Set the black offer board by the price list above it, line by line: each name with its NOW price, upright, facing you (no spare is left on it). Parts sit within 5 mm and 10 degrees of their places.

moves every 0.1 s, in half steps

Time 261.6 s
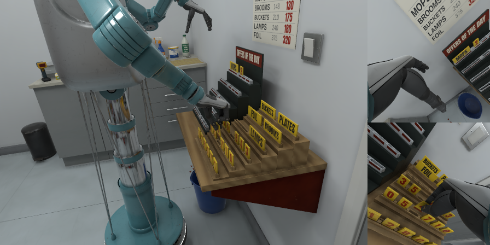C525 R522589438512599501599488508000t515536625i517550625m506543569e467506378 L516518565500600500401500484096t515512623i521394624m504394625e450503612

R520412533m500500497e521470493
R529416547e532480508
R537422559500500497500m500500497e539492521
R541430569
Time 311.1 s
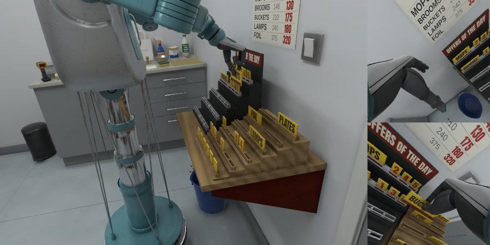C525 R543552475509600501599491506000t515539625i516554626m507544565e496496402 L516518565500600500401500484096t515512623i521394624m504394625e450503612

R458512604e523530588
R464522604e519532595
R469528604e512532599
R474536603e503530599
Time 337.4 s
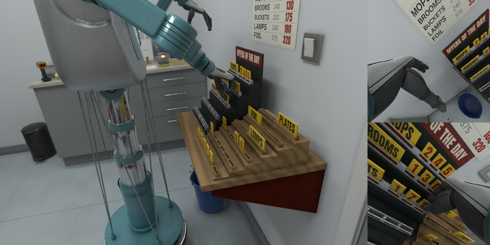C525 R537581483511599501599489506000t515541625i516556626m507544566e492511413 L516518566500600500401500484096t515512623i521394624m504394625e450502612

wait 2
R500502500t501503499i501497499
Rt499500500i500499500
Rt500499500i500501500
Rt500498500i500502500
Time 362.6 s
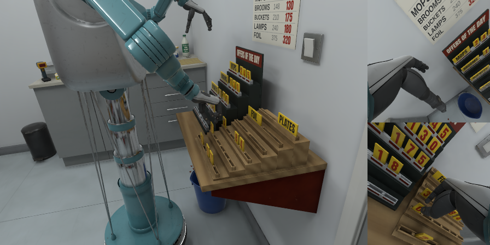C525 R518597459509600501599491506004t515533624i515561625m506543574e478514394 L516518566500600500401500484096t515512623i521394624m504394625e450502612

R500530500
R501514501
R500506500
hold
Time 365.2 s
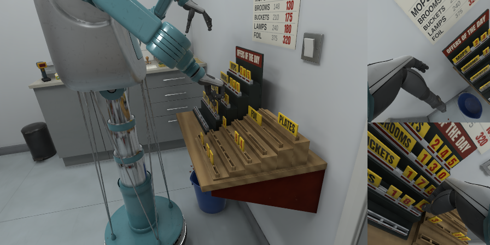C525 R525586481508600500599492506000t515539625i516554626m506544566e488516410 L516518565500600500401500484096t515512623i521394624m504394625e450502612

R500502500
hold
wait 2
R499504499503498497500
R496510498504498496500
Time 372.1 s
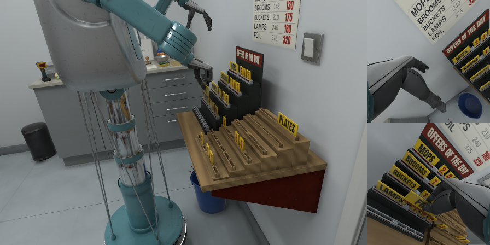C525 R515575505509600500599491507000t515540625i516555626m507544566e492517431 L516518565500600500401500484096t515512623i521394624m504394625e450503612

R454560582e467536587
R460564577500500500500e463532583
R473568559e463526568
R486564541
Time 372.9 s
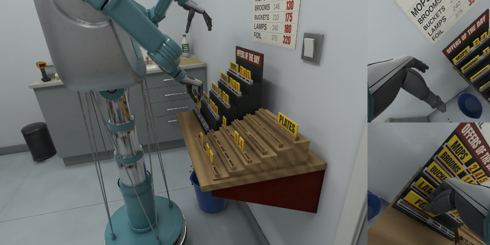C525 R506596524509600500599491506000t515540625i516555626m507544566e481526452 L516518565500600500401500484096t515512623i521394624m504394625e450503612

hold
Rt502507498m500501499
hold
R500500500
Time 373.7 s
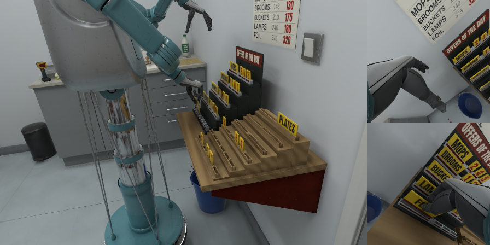C525 R506598524509600502599491506000t515540625i516554626m507545565e480527452 L516518566500600500401500484096t515512623i521394624m504394625e450503612

R500516500501500499500
R500518500e483510502
R500520500e477514502
R499518501e480514502
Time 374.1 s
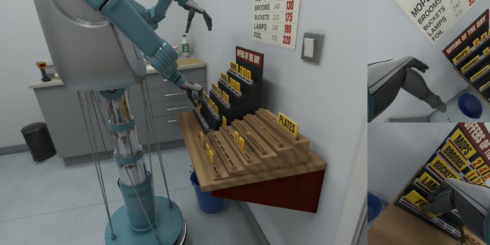C525 R506602523510600503599490506000t515540625i516555626m507545565e476529452 L516517565500600500401500484096t515512623i521394624m504394625e450502612

R500512503e486510503
R500506500
hold
hold
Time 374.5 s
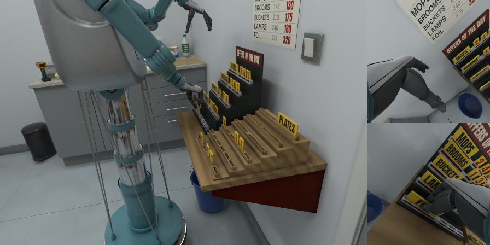C525 R506603524510599503599490506000t515540625i516555626m507545565e475530452 L516518566500600500401500484096t515512623i521394624m504394625e450502612

hold
R500502500t501505498i501494498
Rt500502499i500498499e492508500
R500502500t500499500i500501500
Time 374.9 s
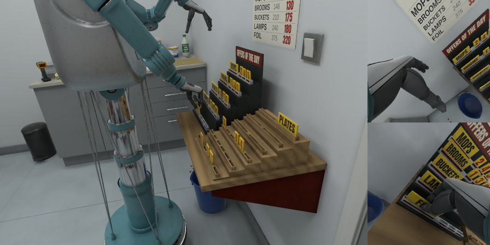C525 R506604524510600503599490506000t515539625i516555626m507545565e474531452 L516518566500600500401500484096t515512623i521394624m504394625e450502612

Rt500499500i500502500e489508497
R501500499t500498500i500502500
R499498499t500497500i499502500
R500494500t500495500i499505500m500500501
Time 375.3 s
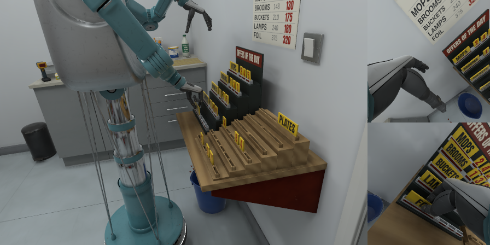C525 R506603524510599503599490506000t515537625i516557626m507545565e473532452 L516518566500600500401500484096t515512623i521394624m504394625e450502612

R500490500t500495500m500501503
R500478500m500499507
R500462500
R503444494
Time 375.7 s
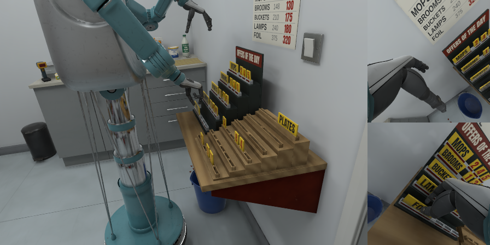C525 R506597523510599503599490506005t515532625i515561626m507544572e474531450 L516518566500600500401500484096t515512623i521394624m504394625e450502612

R507434482m499500502
R519436457m499500502e532486447
R529448429e536482427
R536462410m500500501e529480412
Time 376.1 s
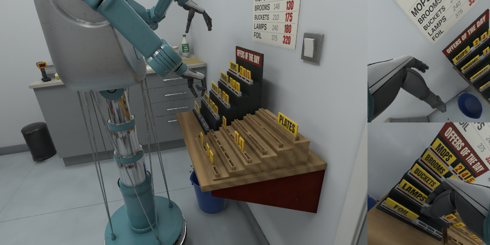C525 R510585512510599503599490506005t515532625i515561626m506543574e480529439 L516518566500600500401500484096t515512623i521394624m504394625e450502612

R539476402499502501500e521480406
R542488399e515476406
R541496398497500500500
R542500399497500500500
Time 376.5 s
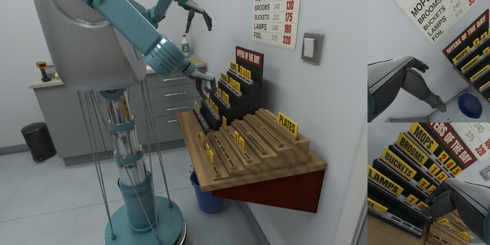C525 R519582491510600502599490506005t515532625i515561626m506543574e483524419 L516518566500600500401500484096t515512623i521394624m504394625e450502612

R541506398
R539512399499500501500e495464419
R539516402
R537520412
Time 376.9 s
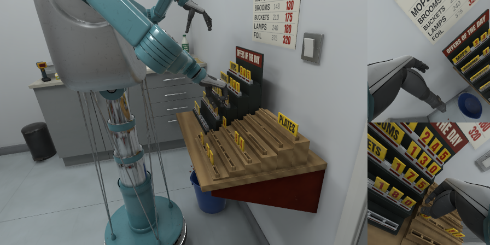C525 R527585470509600501599491506005t515532625i515561626m506543574e482517401 L516518565500600500401500484096t515512623i521394624m504394625e450503612

R530526424
R520536451
R508544476
R502540493
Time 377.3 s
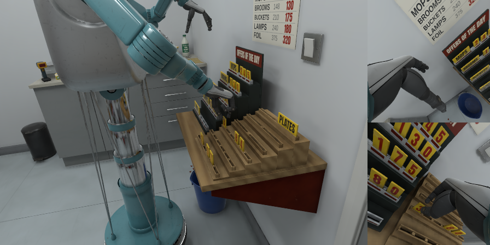C525 R531593461509600501599491506005t515532625i515561626m506543574e479516396 L516518565500600500401500484096t515512623i521394624m504394625e450503612

R500528500e501506510
R500514500
R500506500
hold
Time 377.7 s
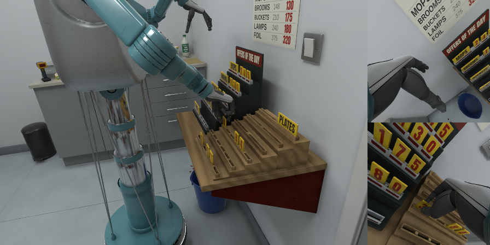C525 R531596461509600501599491506005t515532625i515561626m506543574e479516397 L516518565500600500401500484096t515512623i521394624m504394625e450502612

hold
hold
R501502501t500506500i501493500
R501506501
Rt500506500i501492499
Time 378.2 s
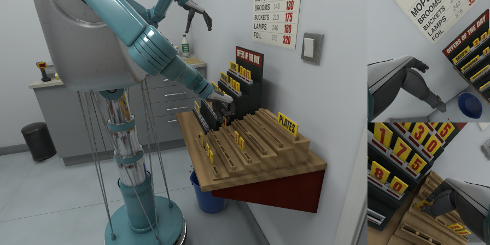C525 R531596461509600501599491506000t515537625i516556626m506543574e479517398 L516518566500600500401500484096t515512623i521394624m504394625e450502612

Rt500505500i501494499
Rt500501499i500497499
R499498499t501505498i501494498m500500499
R499488499t501506497i501493497m500500497
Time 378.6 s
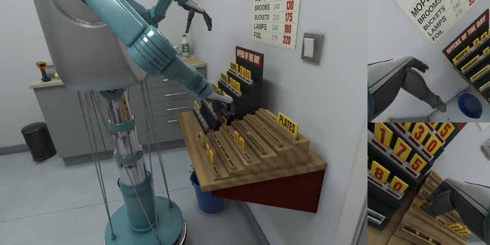C525 R531596461509600501599491506000t515538624i516553626m506544574e479517398 L516518566500600500401500484096t515512623i521394624m504394625e450502612

R499476501t501507498i501494498
R497462503m500500497
R493454504m500500497
R480454522m500500497
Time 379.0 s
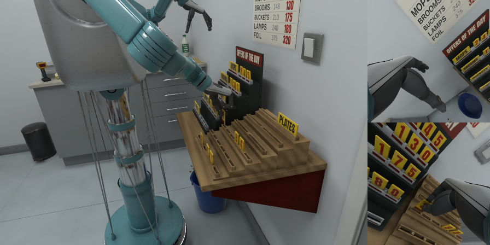C525 R529588462509600501599491506000t515539624i516553626m506544569e479514395 L516518565500600500401500484096t515512623i521394624m504394625e450502612

R465460544499500501500
R455476568m500500497e512520538
R450490584e513530557
R448502591e507540571
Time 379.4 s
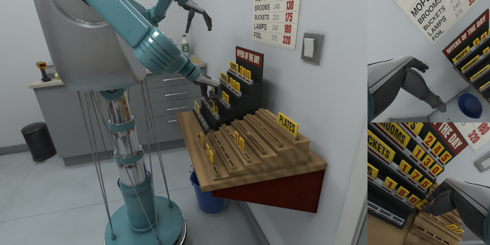C525 R520583477509600501599491506000t515539624i516553626m506544566e481518402 L516518566500600500401500484096t515512623i521394624m504394625e450502612

R450514592e501542579
R455526590e495542585
R464534587e491538583
R474544569e487530570
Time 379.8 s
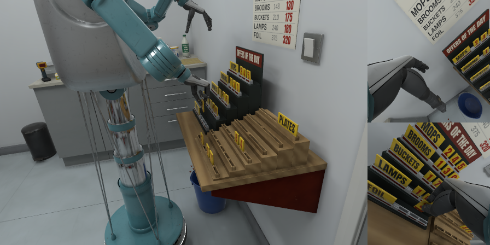C525 R511589495508600500599492506000t515539624i516553626m506544566e480527420 L516518566500600500401500484096t515512623i521394624m504394625e450503612

R488548548e486522555
R497538525e488512531
R500526508e493506513
R500514500
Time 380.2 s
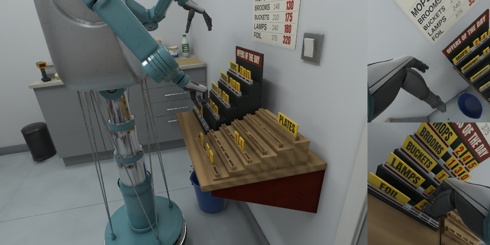C525 R510597500509600500599491506000t515539624i516553626m506544566e478530428 L516518565500600500401500484096t515512623i521394624m504394625e450502612

R500508500
R500502500
hold
hold
R500506500501498499500
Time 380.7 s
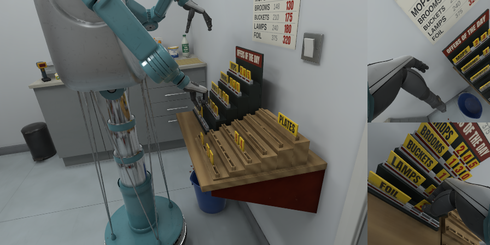C525 R510597500509600500599491506000t515539624i516553626m506544566e478530428 L516518566500600500401500484096t515512623i521394624m504394625e450502612

R499512501503498497500
R499514499
R500514500
R500518500
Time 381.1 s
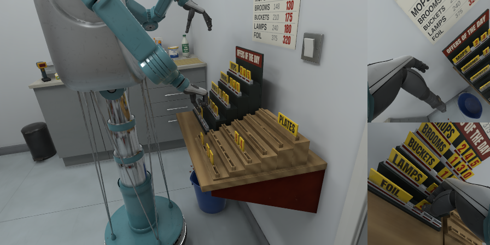C525 R510600500510600502599490507000t515539624i516553626m506544566e477531428 L516518566500600500401500484096t515512623i521394624m504394625e450502612

R500522500
R500518500
R500510500
R500504500
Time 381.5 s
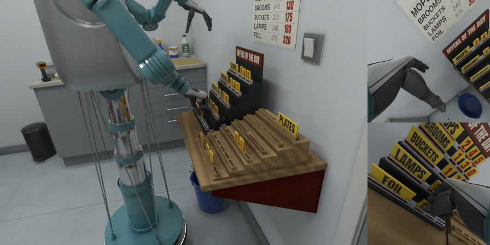C525 R510603500510600502599490507000t515539624i516553626m506544566e475532429 L516518566500600500401500484096t515512623i521394624m504394625e450502612

R500502500
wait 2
R500502500t500503499i500497499
Rt501500500i500499500
Rt500499500i500501500
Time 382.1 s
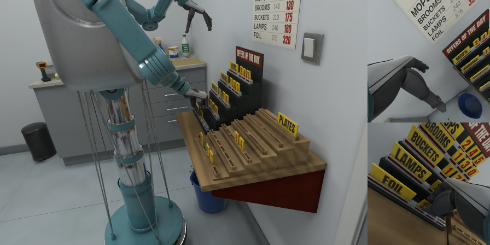C525 R510604500510600502599490507000t515538624i516554626m506544566e475532429 L516518566500600500401500484096t515512623i521394624m504394625e450502612

Rt500498500i500502500
Rt500498500i500502500
R500498500t500497500i499503500
R500494500t500496500i499506500m500500502
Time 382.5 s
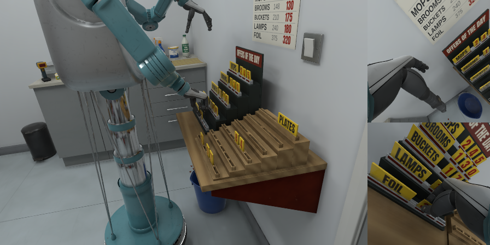C525 R510604500510600502599490507000t515536624i516556626m506544566e475532429 L516518566500600500401500484096t515512623i521394624m504394625e450502612

R500490500
R500478500m500500502
R499468499m500500502e513490490
R500464492m500500502
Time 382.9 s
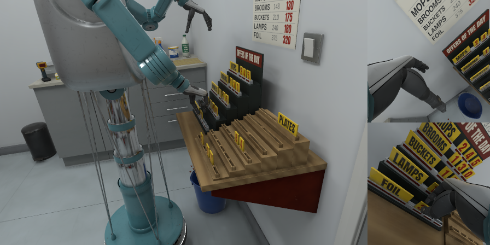C525 R510599500510600502599490507005t515533624i515561626m506544569e477531427 L516518566500600500401500484096t515512623i521394624m504394625e450502612

R500468480m500500502
R498480452m500500502
R496492424m500500502
R494500404499500501500m500500502e492478414
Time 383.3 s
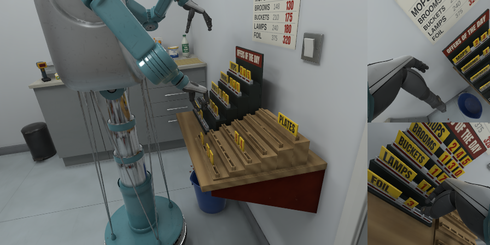C525 R510595490510600502599490507005t515533624i515561626m506544571e477528417 L516518566500600500401500484096t515512623i521394624m504394625e450502612

R494500398m500500502e491470409
R495500394m500500502e487466411
R494502395e479462412
R494504395e476458417
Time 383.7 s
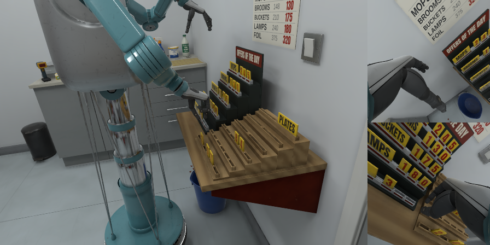C525 R508595468509600501599491507005t515533624i515561626m506544574e474521398 L516518566500600500401500484096t515512623i521394624m504394625e450503612

R495504397499500501500e473456426
R496506407e475458439
R496510424e478466454
R495524452
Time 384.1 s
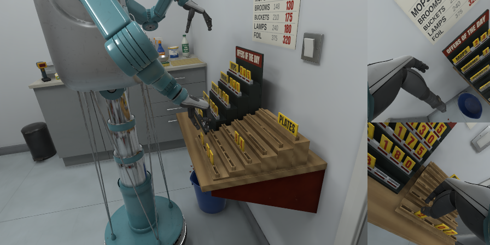C525 R507596449509600501599491507005t515533624i515561626m506544574e469513384 L516517565500600500401500484096t515512623i521394624m504394625e450502612

R498536477
R500534494
R501526499
R500514500
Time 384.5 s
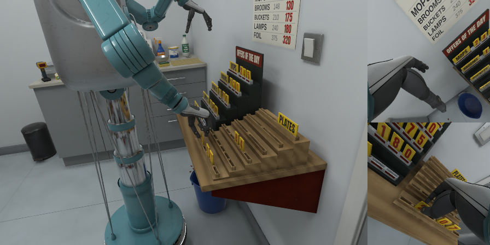C525 R507603446509600501599491507005t515533624i515561626m506544574e467514385 L516518566500600500401500484096t515512623i521394624m504394625e450502612

R500506500
hold
hold
R500502500t500503500i500496500
R499504501t500505500i501493500
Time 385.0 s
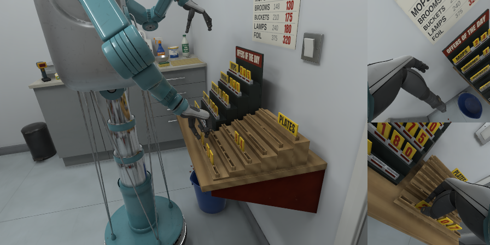C525 R507604445509600501599491507004t515533624i515561626m506544574e467515385 L516518566500600500401500484096t515512623i521394624m504394625e450502612

R499504501t500505500i501493500
Rt500505500i501493499
Rt500505500i501495499
R500498500t500501499
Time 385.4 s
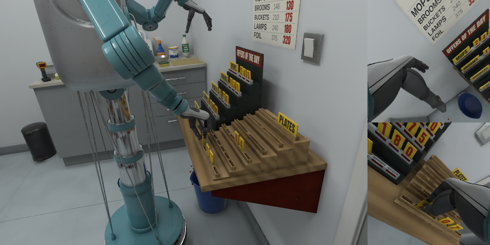C525 R507604446509600501599491507000t515538625i516554626m506544574e467515385 L516518566500600500401500484096t515512623i521394624m504394625e450502612

R500486500t501505498i501493498m500500499
R501474501t501506498m500500497
R503468509t501507498i501493498
R504468521m500500497
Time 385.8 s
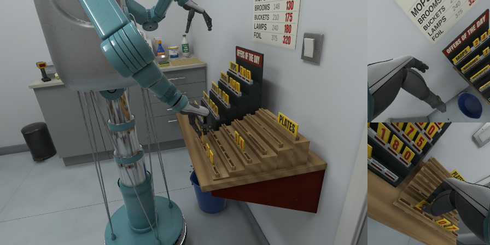C525 R507600446509600501599491507000t515538624i516553626m506544571e467513384 L516518565500600500401500484096t515512623i521394624m504394625e450502612

R505476548m500500497
R508486575m500500497e529528547
R510490598e535538569
R512490608m500500497e535540580
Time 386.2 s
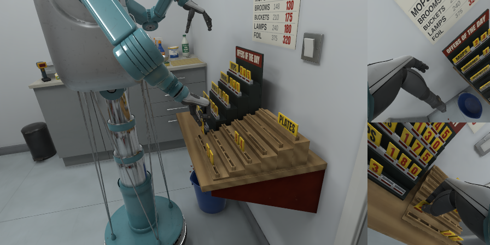C525 R509596461509600501599491507000t515538624i517553626m506544568e472518393 L516518565500600500401500484096t515512623i521394624m504394625e450502612

R512490611e529540588
R513492609e526536591
R510496598e521528585
R508500578
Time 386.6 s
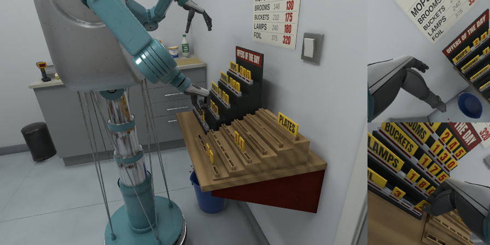C525 R511595483509600500599491507000t515538624i517552626m506544566e478526411 L516518566500600500401500484096t515512623i521394624m504394625e450503612

R506510547
R502516520
R498514504
hold
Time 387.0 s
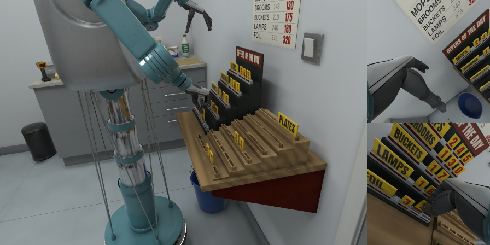C525 R512597490509600500599491507000t515538624i517552626m506544566e478528418 L516518565500600500401500484096t515512623i521394624m504394625e450503612

R500502500
hold
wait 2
R501504499501502499500
R501508499502502496500
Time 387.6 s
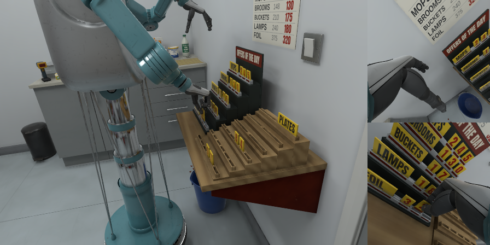C525 R512597490509600501599491506000t515538624i517552626m506544566e478528418 L516518566500600500401500484096t515512623i521394624m504394625e450503612

R500512500502502496500
R499514501
R499518501
R500522500
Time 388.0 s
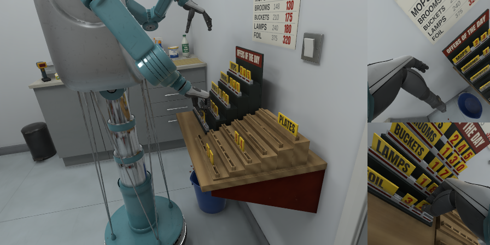C525 R512600490511599501599489505000t515538624i517552626m506544566e476529419 L516518566500600500401500484096t515512623i521394624m504394625e450503612

R500518500
R500512500
hold
hold
